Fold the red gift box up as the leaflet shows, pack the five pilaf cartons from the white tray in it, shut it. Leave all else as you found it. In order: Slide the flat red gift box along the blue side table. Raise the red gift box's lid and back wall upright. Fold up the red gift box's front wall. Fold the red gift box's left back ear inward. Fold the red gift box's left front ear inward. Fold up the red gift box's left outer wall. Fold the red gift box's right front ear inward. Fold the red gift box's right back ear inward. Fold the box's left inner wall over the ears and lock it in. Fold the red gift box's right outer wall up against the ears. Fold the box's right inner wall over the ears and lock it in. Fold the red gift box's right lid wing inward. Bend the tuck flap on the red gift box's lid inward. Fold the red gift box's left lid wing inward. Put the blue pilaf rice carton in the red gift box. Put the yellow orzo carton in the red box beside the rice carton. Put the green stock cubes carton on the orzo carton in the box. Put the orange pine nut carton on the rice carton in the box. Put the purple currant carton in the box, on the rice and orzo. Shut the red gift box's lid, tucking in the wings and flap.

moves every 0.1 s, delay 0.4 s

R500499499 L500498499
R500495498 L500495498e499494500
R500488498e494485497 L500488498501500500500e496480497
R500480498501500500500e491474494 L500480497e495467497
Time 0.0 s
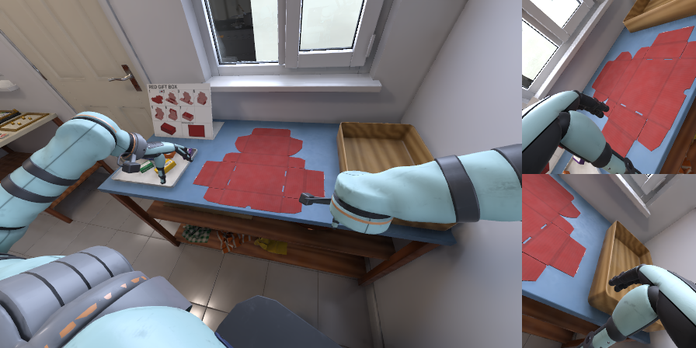C548 R541599305500600500553500585081t513490603i518589604m503590605e587517257 L431587338500600500448500415081t513510603i518411604m503410605e373566265 E532539

R500474497e490470493 L500475497e495462498
R500471498e491469492 L500472498e496462501
R501473499e492472493 L500472499e497466501
R501478500e494476495 L501476499e497471501
R501480499e494478496 L501479499e498473501
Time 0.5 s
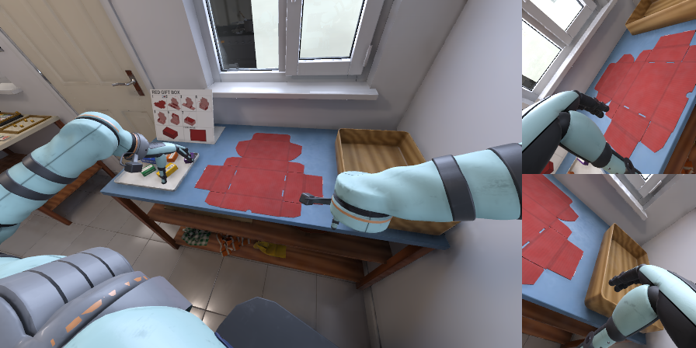C546 R543599308500600500553500585081t513490603i518589604m503590605e587517257 L433587340500600501448501415081t513510603i518411604m503410605e373564267 E532539

R501479499e493477496 L501479500e498472501
R500482499e493479497 L501481499e498475501
R501489499e494485500 L500487499500500500500e499480501
Re496493501 L500495499
hold
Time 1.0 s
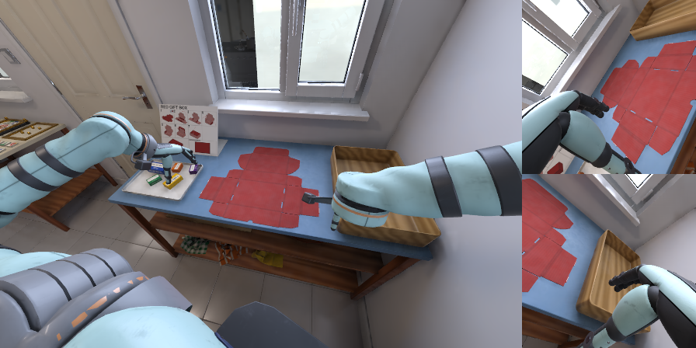C544 R547599314500600500553500585081t513490603i518589604m503590605e587515259 L437588347500600500448501415081t513510603i518411604m503410605e375560274 E532539

hold
R500497499500500500500 L501497499500500500500
R500497498
B500501501
B502507505
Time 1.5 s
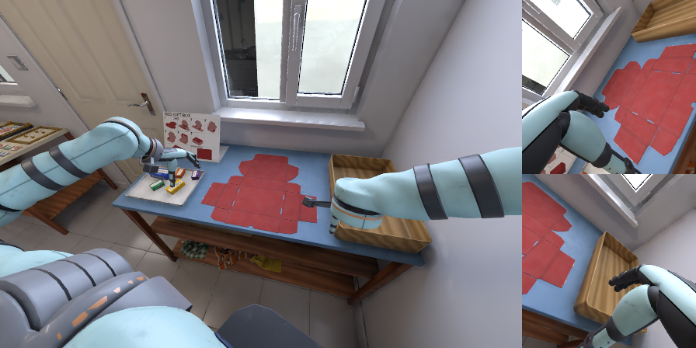C543 R549603316500600500553500585081t513490603i518589604m503590605e586515261 L438591349500600500448500415081t513510603i518411604m503410605e376558277 E532539

B505518511
B507529517
B509539524
B511548529
B513555533
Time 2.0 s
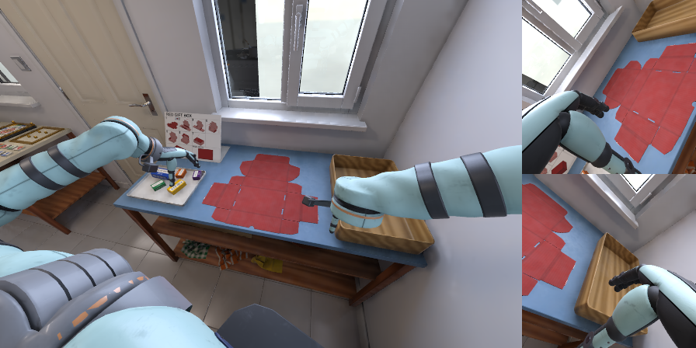C543 R548602317500600500553500585081t513490603i518589604m503590605e585515261 L438590350500600500448500415081t513510603i518411604m503410605e376558278 E532539

B513559536
B514562538
B514563538
B513561537
B513557535
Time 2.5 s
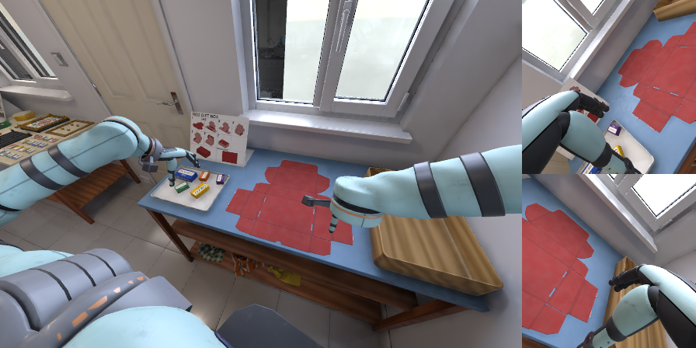C543 R548602316500600500553500585081t513490603i518589604m503590605e588515257 L438591349500600500448500415081t513510603i518411604m503410605e379558276 E532539

B512551532
B510544527
B508535521
B506525515
B503514509
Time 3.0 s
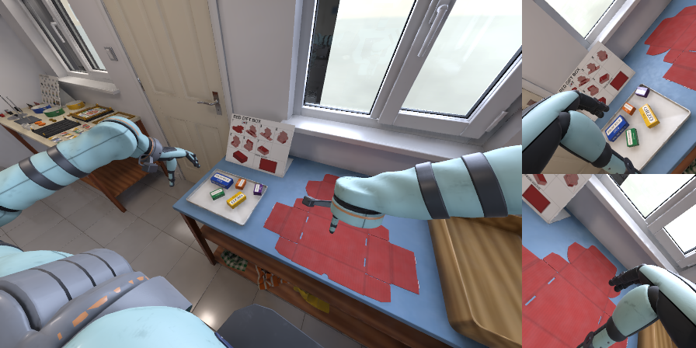C543 R549602316500600500553500585081t513490603i518589604m503590605e589515256 L439591349501600500448500415081t513510603i518411604m503410605e380558275 E532539

hold
hold
hold
hold
hold
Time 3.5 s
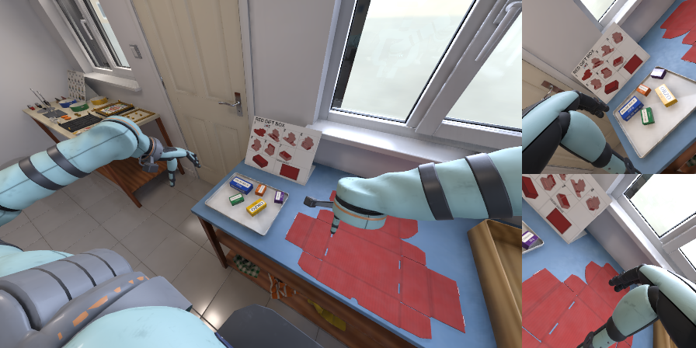C543 R549602315500600500553500585081t513490603i518589604m503590605e588514259 L439591348501600500448500415081t513510603i518411604m503410605e378558275 E532539

hold
hold
hold
hold
E493504
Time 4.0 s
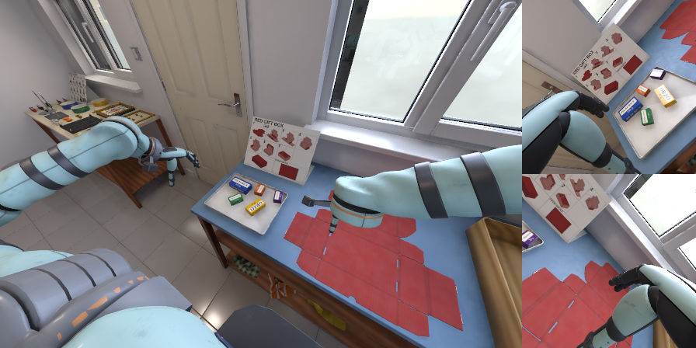C543 R548602316500600500553500585081t513490603i518589604m503590605e585515261 L438591349500600500447500415081t513510603i518411604m503410605e376558277 E532539

E470516
E439532
E411547
E399553
E407549
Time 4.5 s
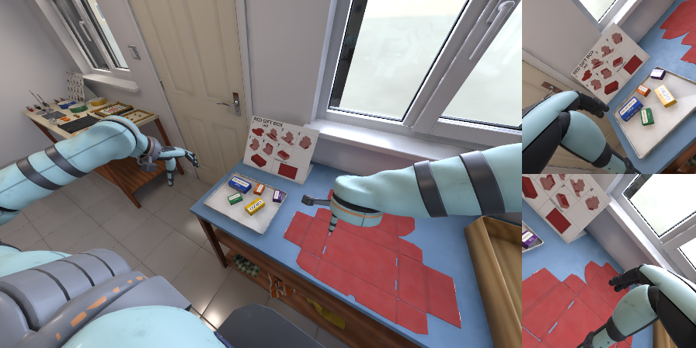C543 R547602317500600500552500586081t513490603i518589604m503590605e585515262 L436591348500600500449500414081t513510603i518411604m503410605e375558275 E531540

E435534
hold
hold
hold
hold
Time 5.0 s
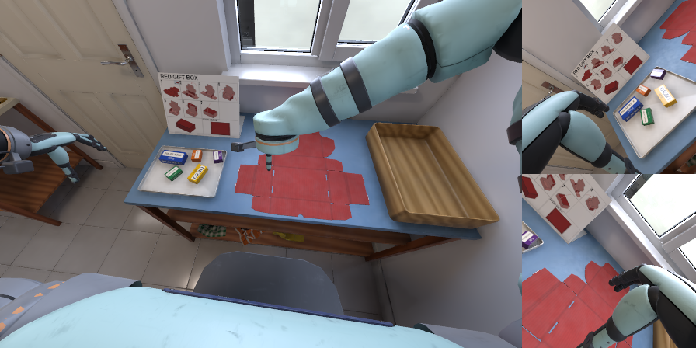C558 R503597331500600500508500600081t513490603i518589604m503590605e561509299 L390586311500600500492500400081t513510603i518411604m503410605e368553218 E505554

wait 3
R500500498499501501500
R496502495496502504500
R491506490492505509500e502508504
R485509484486509514500e504513506
R478511479480514520500e507521509
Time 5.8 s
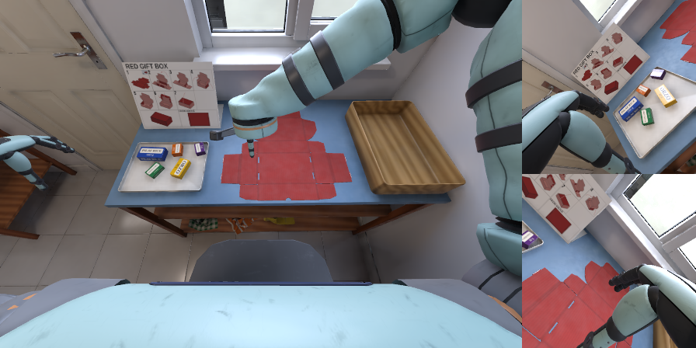C560 R495596332500600500501500600081t513490603i518589604m503590605e556509304 L384585302500600500500500400081t513510603i518411604m503410605e369552208 E500556

R471509475474519525500e510528511
R465503474468524530500e512530510
R459494476462530534500e516536510
R456484483455535537500e517545510
R458470496449541539500e519549507 L501498499
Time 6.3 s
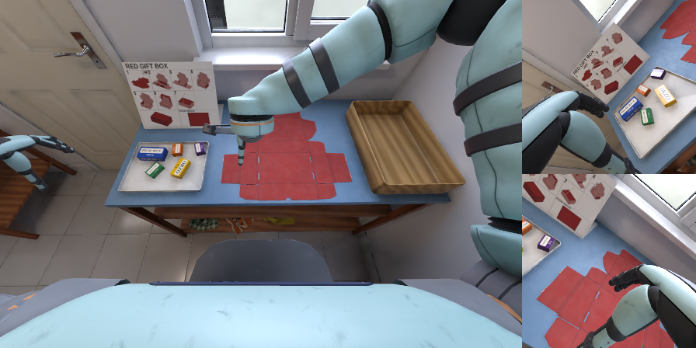C560 R487601325478596481513522597081t513490603i518589604m503590605e558515307 L384585302500600500500500400081t513510603i518411604m503410605e369552208 E500556

R465461514443546541500e523553503
R478455538437550542500e524555498
R498459563431554543500e526559493
R524470585427556545500e527561488
R553490600426557547500
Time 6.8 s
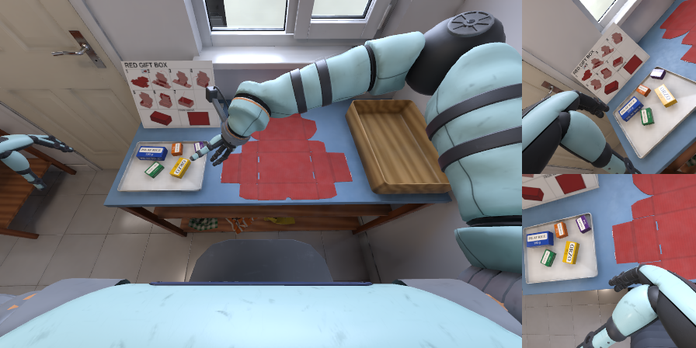C560 R462593315412533464519591537081t513490603i518589604m503590605e566535312 L384584302500600500500500400081t513510603i518411604m503410605e369552207 E500556

R581514603427557548500
R604535592431557548500
R618550573438556546500
R622557550447555542500
R618556527454552536500e521529471
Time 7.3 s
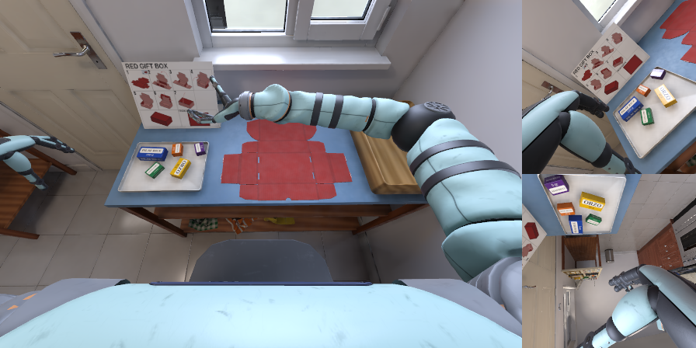C560 R467575356432476570429547448081t513490603i518589604m503590605e580565307 L384585302500600500500500400081t513510603i518411604m503410605e369552207 E500556

R608551506460546530500e520521474
R593544490464540524500e519513478
R579537479467534520500e518509481
R565530471469529518500e516506483
R553522467472524515500e514504484
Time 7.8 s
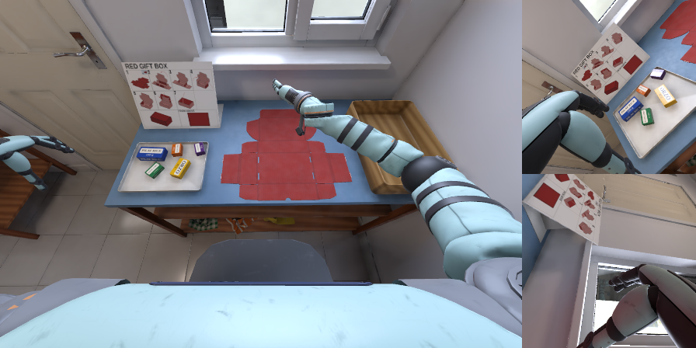C560 R530603391515557581421457544081t513490603i518589604m503590605e593585293 L384585302500600500500500400081t513510603i518411604m503410605e369552207 E500556

R542516467476518513500e512502486
R532511469480514511500e511501488
R524507473483511509500e509500491
R517504478487507507500e507500493
R512501484491505505500e505499495
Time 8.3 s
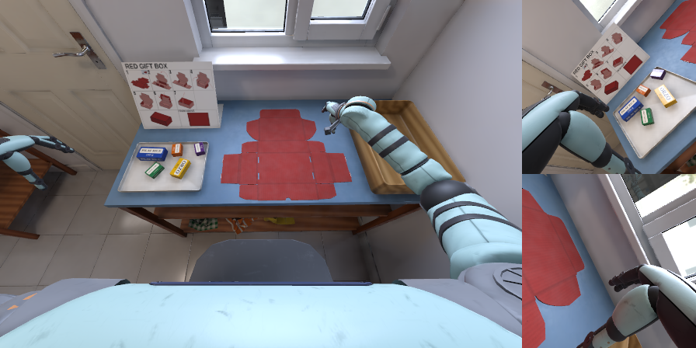C560 R571624378517597520480483597081t513490603i518589604m503590605e603590281 L384585302500600500500500400081t513510603i518411604m503410605e369552207 E500556

R507500490494503503500e502499498
R503499495
hold
hold
hold
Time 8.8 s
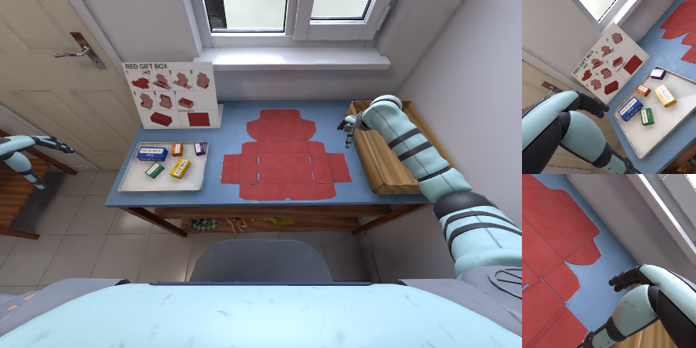C560 R582629364501600490499510600081t513490603i518589604m503590605e608590276 L384585302500600500500500400081t513510603i518411604m503410605e369552208 E500556

hold
R501498499
R501497499
hold
R500498499
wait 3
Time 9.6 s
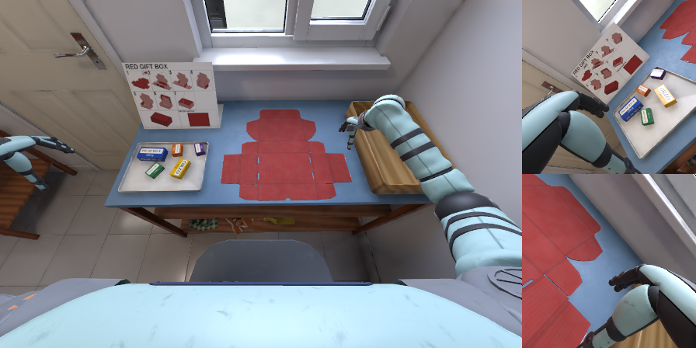C560 R583629363500599488499512599081t513490603i518589604m503590605e609590276 L384585302500600500500500400081t513510603i518411604m503410605e369552208 E500556

Le501515503
Le501527507
Le502529508
L502499500e502524509
R500501498 L507504503e500512509
R501503498 L515509509e497502511
R501504499 L525516516499500500500e495495521
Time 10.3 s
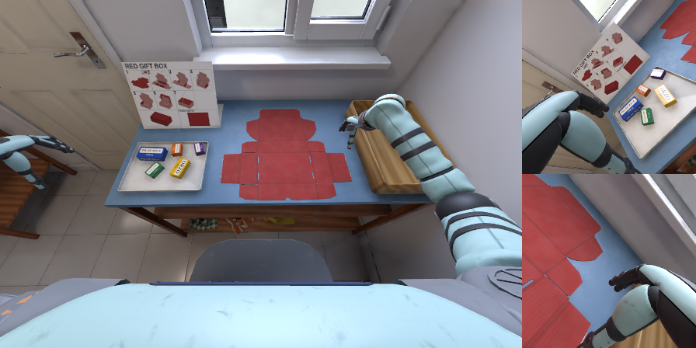C560 R583629363500599488499512599081t513490603i518589604m503590605e609590276 L383585302500600500500500400081t513510603i518411604m503410605e369558209 E500556

R501506500 L532522521498500500500
R501507500 L536524524
R501508499 L537526524499500500500
R500508498 L536526524e498500544
R500508498 L536525524499500499500e503519545
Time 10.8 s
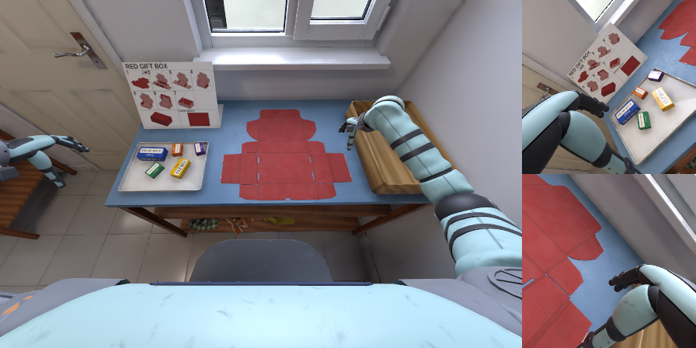C560 R583630363500599488499512599081t513490603i518589604m503590605e609591276 L390590307500600499500499400081t513510603i518411604m503410605e368563216 E500556

R500507499 L537525524499500499500e509533545
R500506499 L537525525
R500508499 L538526525499500500500
R501508499 L538526525
R501507499 L539526525499501499500
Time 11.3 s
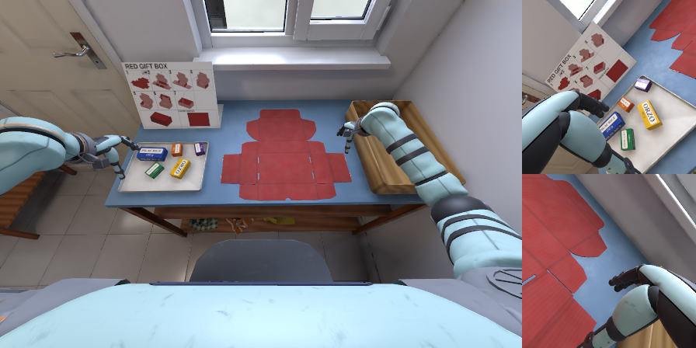C560 R583635362500599488499512599081t513490603i518589604m503590605e607592275 L409605320500600496500496400081t513510603i518411604m503410605e366562238 E500556

R500507498 L538526524
R500508498 L538526524499500500500
R500507499 L537526524
R500507499 L537526525499500500500
R500507499 L537526525
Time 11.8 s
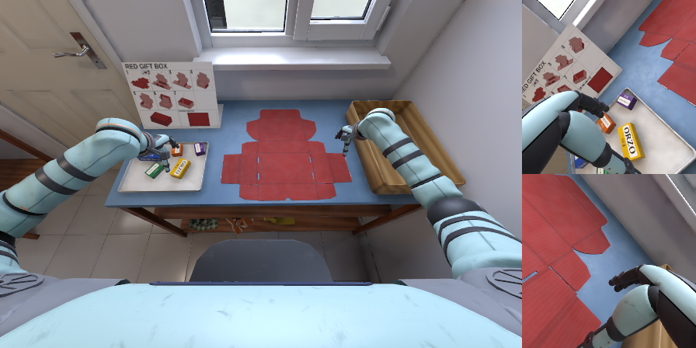C560 R583640362500599488499512599081t513490603i518589604m503590605e606594274 L429620334500600493500493400081t513510603i518411604m503410605e378582260 E500556

R500507499 L537526524499500499500
R500507499 L537526524
R500507499 L536526524500500500500
R500507498 L533524522499500500500
R499504499 L525518517
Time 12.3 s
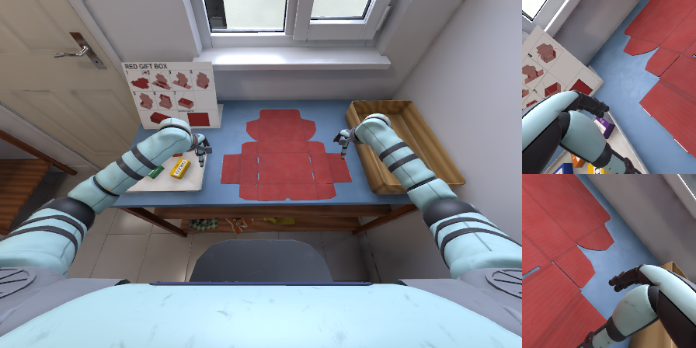C560 R583645362500599488499512599081t513490603i518589604m503590605e605596273 L450635348500599490500490400081t513510603i518411604m503410605e397595276 E500556

R499502499 L516511510
L507505504
hold
hold
hold
